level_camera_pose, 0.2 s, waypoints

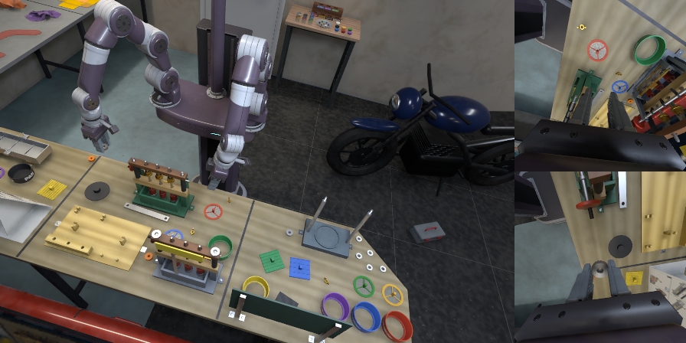R -481 904 814, -1 100 0, -25 0 -97, 29. L -48 891 669, -26 97 0, 1 0 -100, 30. Base. Camera 1132, 10 77 64, 99 -13 0
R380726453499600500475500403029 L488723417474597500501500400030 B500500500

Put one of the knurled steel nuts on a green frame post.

R391721449500600500475500403000
